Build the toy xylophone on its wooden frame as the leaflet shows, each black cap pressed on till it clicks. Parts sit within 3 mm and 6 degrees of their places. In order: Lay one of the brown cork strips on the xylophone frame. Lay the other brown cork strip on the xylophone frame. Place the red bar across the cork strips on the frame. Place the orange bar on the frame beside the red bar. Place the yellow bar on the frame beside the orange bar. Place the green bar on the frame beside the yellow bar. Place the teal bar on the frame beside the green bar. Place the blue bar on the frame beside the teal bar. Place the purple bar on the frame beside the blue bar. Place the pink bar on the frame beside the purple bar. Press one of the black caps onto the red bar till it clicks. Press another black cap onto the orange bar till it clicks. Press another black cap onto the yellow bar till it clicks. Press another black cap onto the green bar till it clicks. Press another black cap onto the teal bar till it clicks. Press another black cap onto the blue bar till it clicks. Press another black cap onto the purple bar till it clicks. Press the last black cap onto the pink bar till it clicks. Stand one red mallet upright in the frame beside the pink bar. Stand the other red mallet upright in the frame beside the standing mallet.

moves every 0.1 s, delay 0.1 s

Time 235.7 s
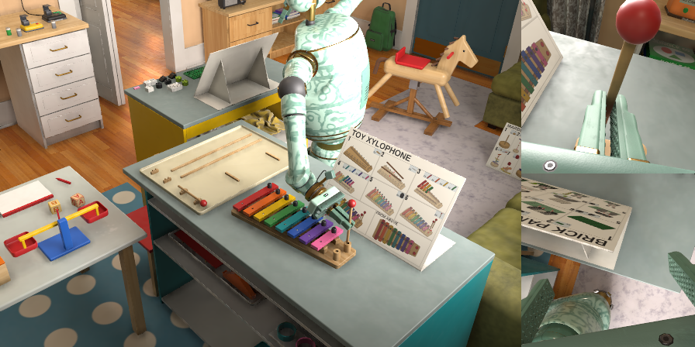C533 R526700895462591514532499595110e622665902 L566751566567533433429500429007e528680658

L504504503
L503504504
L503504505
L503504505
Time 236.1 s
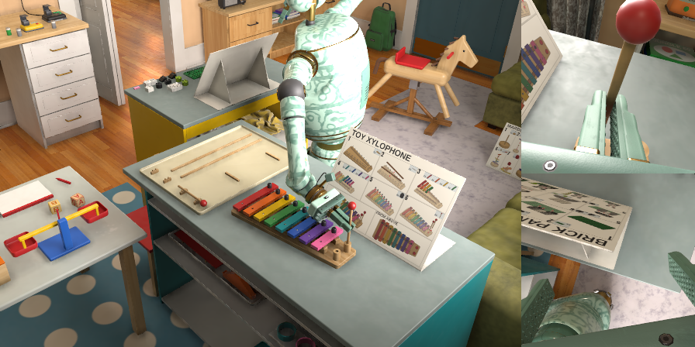C533 R526700895462591514532499595110e622665902 L566753566567533433429500429007e528682658

L503504505
L503504505
L502505505
L502505505
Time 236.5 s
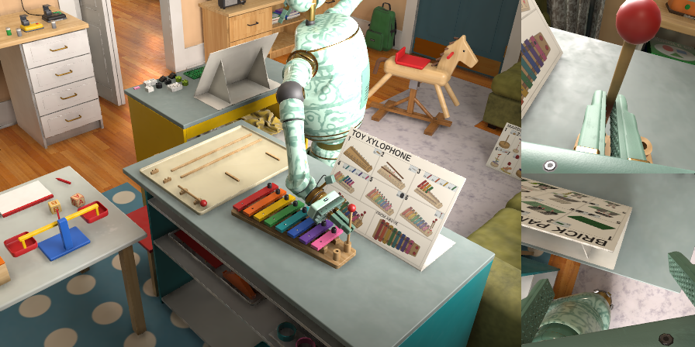C533 R526700895462591514532499595110e622665902 L566755566567532433429500429007e527684658

L503504506e488523499
L503504506e487524499
L503504506e490522500
L503504505e490523500
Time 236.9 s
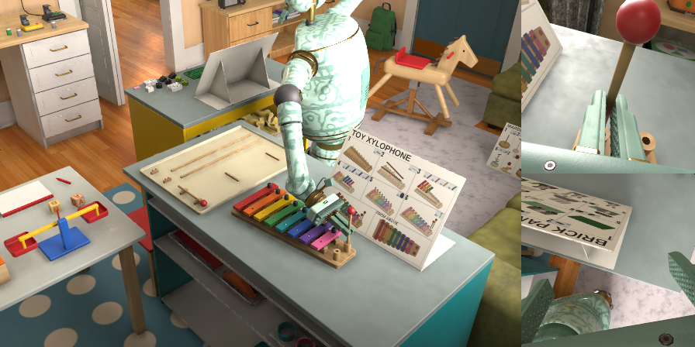C533 R526700895462591514532499595110e622665902 L566757566567532433429500429007e525687658

L503504505
L503504505
L502504506
Re483480502 L503499505
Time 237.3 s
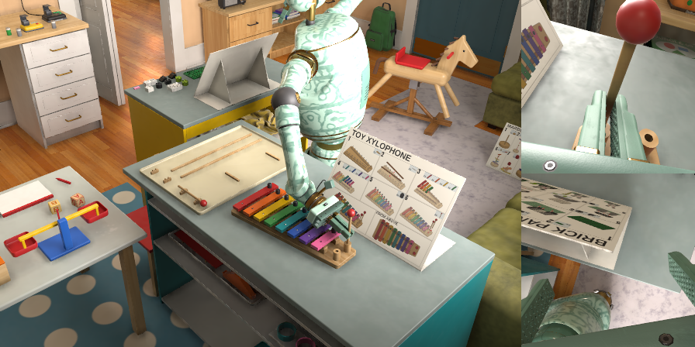C533 R526700895462591514532499595110e622665902 L566759566567532433429500429007e523690658

hold
hold
hold
hold
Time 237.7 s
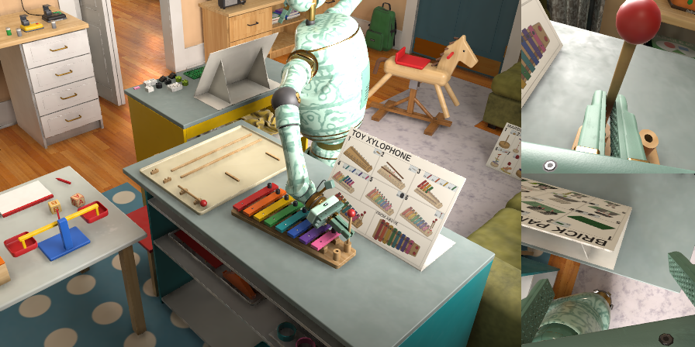C533 R526700895462591515533499595110e622664901 L566759565567533433429500429007e523689658

L502499506
hold
L502500506
L502502506
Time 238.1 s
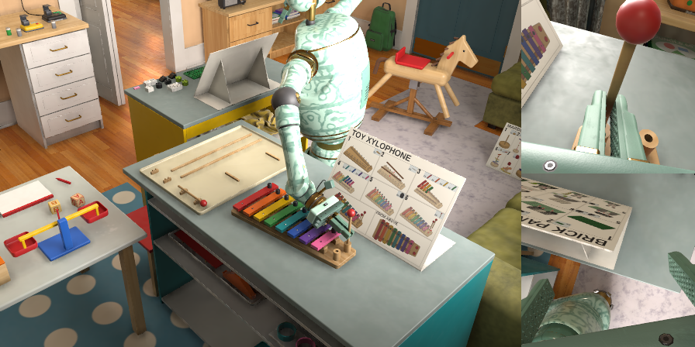C533 R526700895462591514532499595110e622664901 L566759565567532433429500429007e523689658

L502503506
L502504506
hold
L502505506
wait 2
L502500505500500500500
hold
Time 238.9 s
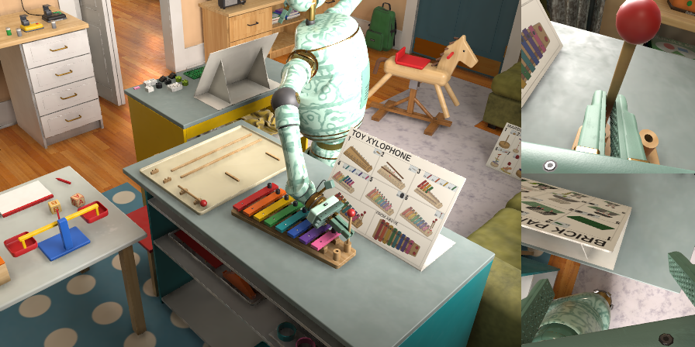C533 R526700895462591514532499595110e622664901 L566759566567532433429500429007e523690658

hold
L503500505
L502499505
hold
hold
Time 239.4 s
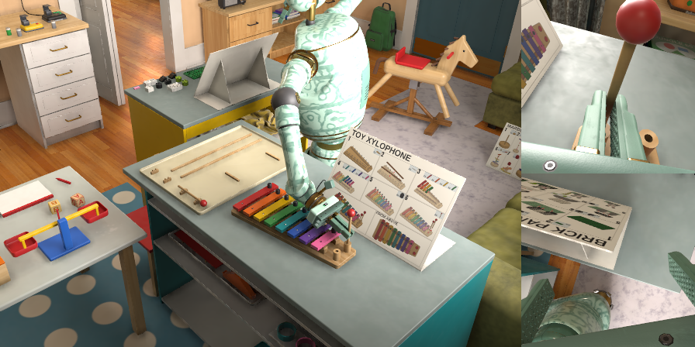C533 R526700895462591514532499595110e622664901 L566759565567532433429500429007e523690658

hold
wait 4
L502498505500500500510
L502498505500500500503
L503498506
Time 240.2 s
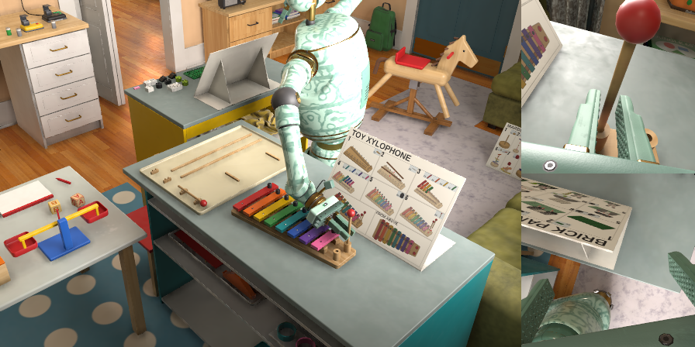C533 R526700895462591514532499595110e622664901 L566759565567532433429500429017e523690658

hold
hold
hold
hold
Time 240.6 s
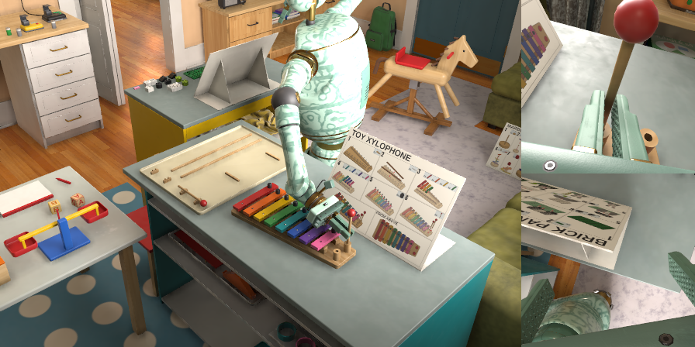C533 R526700895462591514532499595110e623664901 L566759566567532433429500429009e523689658

hold
L503499505499500500513
hold
hold
